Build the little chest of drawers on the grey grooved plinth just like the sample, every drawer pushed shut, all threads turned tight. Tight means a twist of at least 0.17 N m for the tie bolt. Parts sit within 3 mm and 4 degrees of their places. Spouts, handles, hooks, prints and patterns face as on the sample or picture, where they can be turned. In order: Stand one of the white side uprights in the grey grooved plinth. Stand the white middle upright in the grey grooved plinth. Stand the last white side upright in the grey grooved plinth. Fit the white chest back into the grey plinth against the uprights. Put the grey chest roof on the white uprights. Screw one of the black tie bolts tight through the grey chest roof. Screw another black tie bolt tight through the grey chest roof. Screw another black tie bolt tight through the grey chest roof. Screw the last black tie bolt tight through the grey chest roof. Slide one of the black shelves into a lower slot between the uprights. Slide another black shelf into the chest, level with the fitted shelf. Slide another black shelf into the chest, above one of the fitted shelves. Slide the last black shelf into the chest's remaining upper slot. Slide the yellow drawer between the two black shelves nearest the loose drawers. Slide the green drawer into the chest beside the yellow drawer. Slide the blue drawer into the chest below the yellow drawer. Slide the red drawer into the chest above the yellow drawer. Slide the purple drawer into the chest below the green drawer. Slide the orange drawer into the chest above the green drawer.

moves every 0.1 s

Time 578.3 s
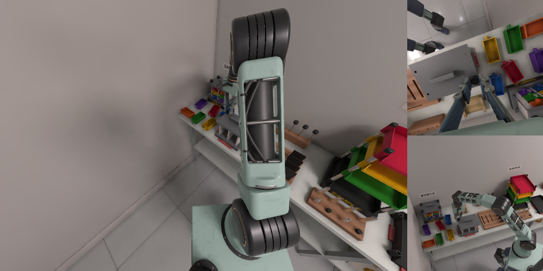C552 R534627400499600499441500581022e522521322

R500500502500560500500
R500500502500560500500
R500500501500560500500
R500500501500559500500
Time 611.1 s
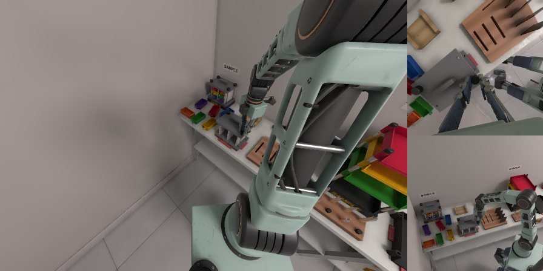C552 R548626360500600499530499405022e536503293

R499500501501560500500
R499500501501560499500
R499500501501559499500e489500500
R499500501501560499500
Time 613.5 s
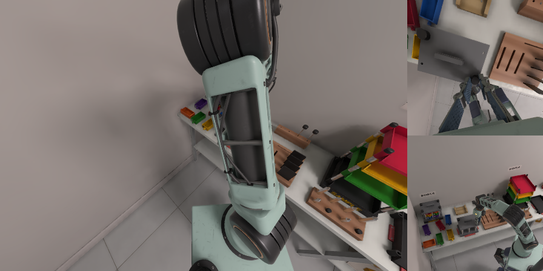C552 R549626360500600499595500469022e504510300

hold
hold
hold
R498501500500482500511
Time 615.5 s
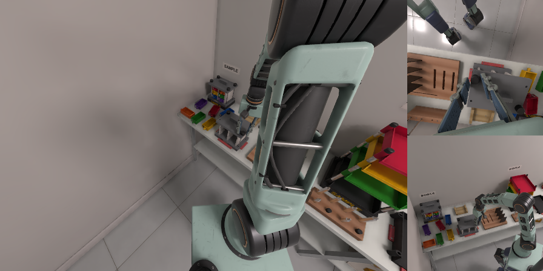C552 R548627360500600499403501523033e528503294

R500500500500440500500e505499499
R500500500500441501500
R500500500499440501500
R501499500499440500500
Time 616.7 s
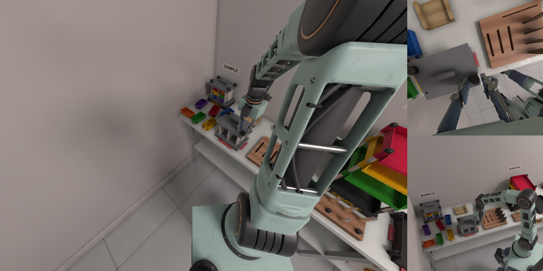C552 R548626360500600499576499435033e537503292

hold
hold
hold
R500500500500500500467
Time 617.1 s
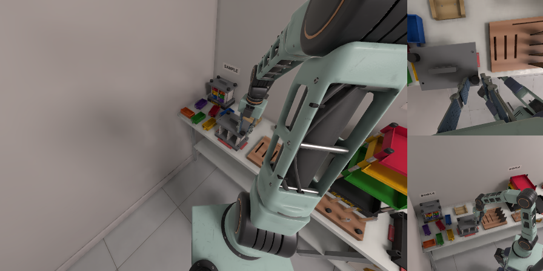C552 R548627360500600499582499443033e538503292

hold
hold
hold
hold
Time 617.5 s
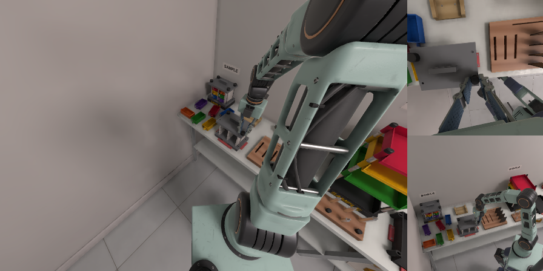C552 R548627360500600499583499444023e538503292

hold
R500500500500503500500
R500500500500518500500
R500500500500534500500
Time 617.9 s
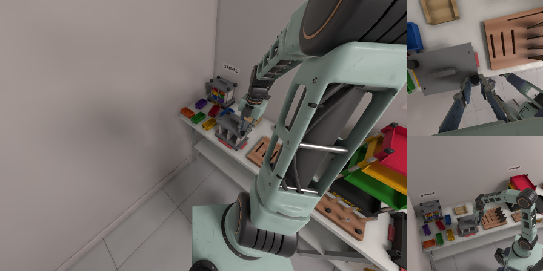C552 R548627360500600499571499430022e537503292

R500500500501547500500
R500500500501556499500
R500500501501559499500
R500500501501559500500
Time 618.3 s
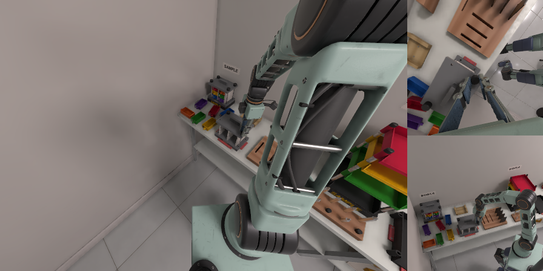C552 R548627360500600499497499400022e535503293

R500500501501559500500e489500501
R500500501501560499500
R500500501501561499500
R500500501501560499500
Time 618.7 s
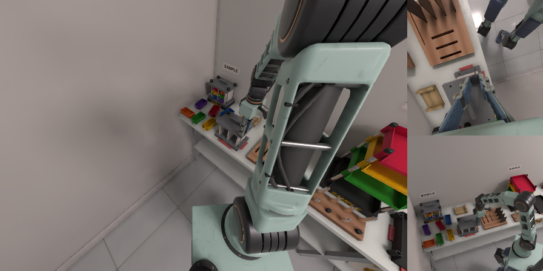C552 R548627360500600498420499440022e531503294

R500500501501559499500
R500500501501560499500
R500500501501560498500
R500500501501560498500
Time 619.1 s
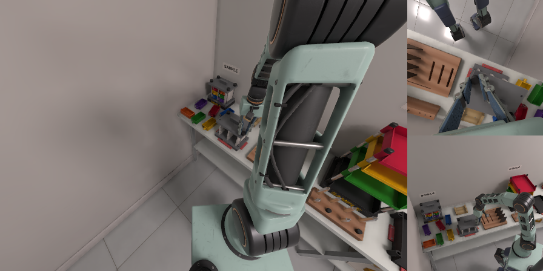C552 R548627360499600499403499524022e528503295

R500500501501560498500
R500500501500560498500
R500500501500560498500
R500500501500560498500
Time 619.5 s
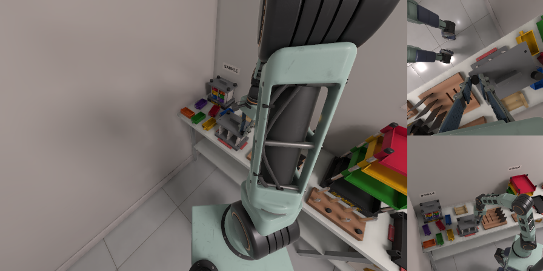C552 R548627360499600500458500591022e524504295

R500500501500559499500e484503504
R500500501499560499500
R499500501499560499500
R499500500500560500500
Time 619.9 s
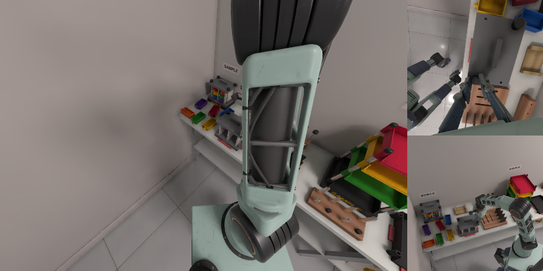C552 R548627360500600500544500590022e518505296

R499500500500560500500
R499500500500560500500
R499500500500560500500
R499500500500561500500
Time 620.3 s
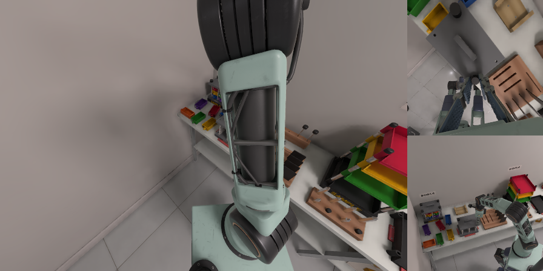C552 R548627360500600499597500523022e511507298

R499500500500561500500
R499500500500556500500e471515509
R499500500500536500500
R498500500500513500500
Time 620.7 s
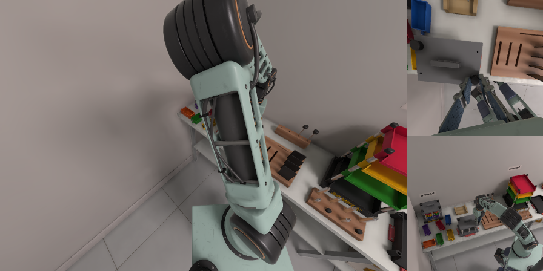C552 R549627360500600499591500459022e501512301

hold
hold
R499500500500483500510
R499500500500464500500
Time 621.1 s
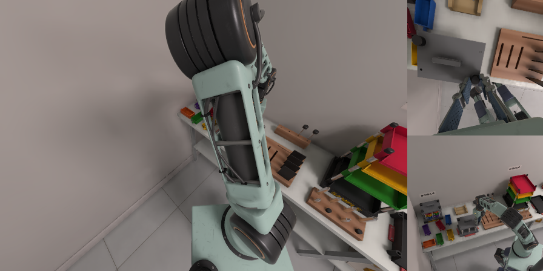C552 R548627360500600499597500474030e502512301

R500500500500451500500
R501500500500444500500
R500500500500441500500
R500500500500440500500
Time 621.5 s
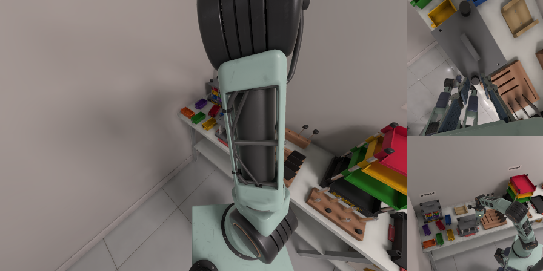C552 R548627360500600499584500554033e511507298

R501500500499441500500
R501499499499440500500
R500499500499440501500
R500500500500441501500
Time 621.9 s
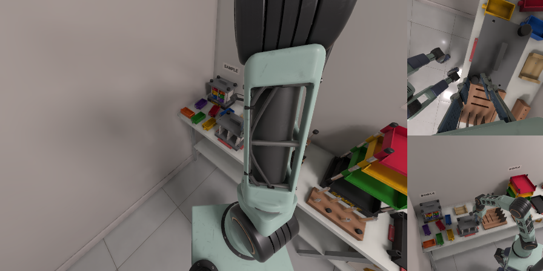C552 R548627361500600499510501599033e519505296

R500501500500440500500
R500500500500440500500
R500499500499441500500
R501500500499440500500
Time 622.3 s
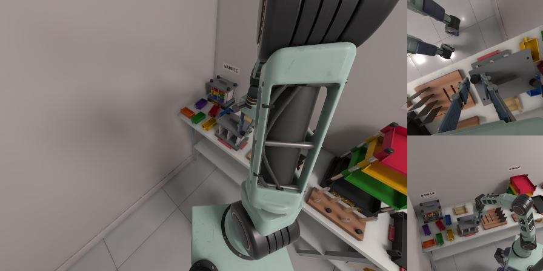C552 R548627360501600499429501571033e524504295

R500500500499440501500
R500500500499440501500
R500500500500440500500
R500500500500441500500
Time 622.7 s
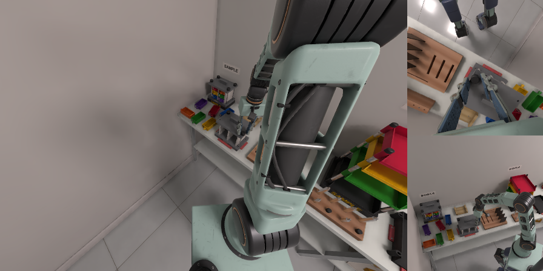C552 R548627360501600499401500489033e529503294

R500500499499441500500
R500500500499440500500e504499499
R500500500500440501500
R500500500500440501500
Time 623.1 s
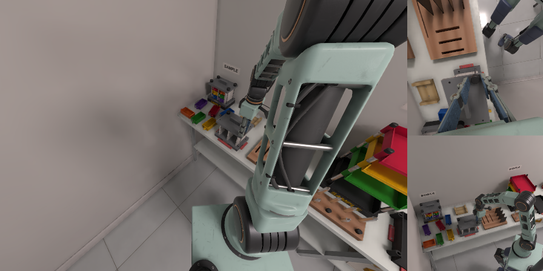C552 R548627360500600499446499416033e531503293

R501500500499440500500
R500500500499440500500
R500500500500441500500
R500499500500440500500
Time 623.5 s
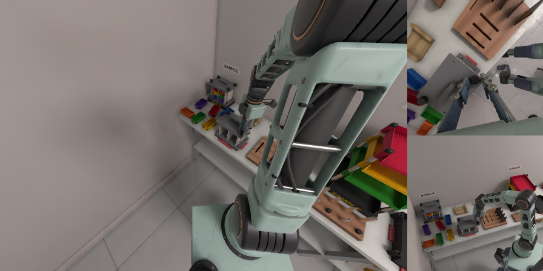C552 R548627360500600499532499405033e535503293

R500499500500440500500
R500500500499445501500
R500501500499465500500
R500500500500487500500
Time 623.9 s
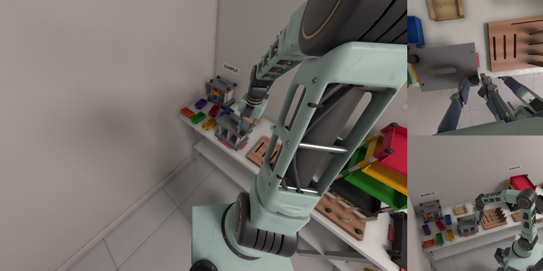C552 R548627360501600499582499443033e537503292

R499500500
R500500500
R500500500500501500467
R500500500
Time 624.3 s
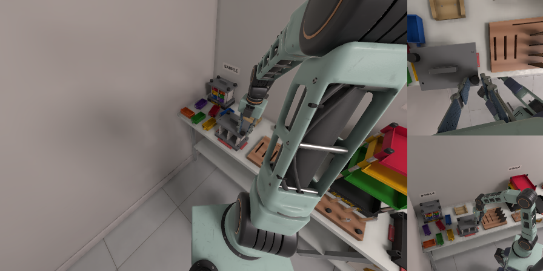C552 R548626360500600499582499443029e537502292

hold
hold
hold
hold
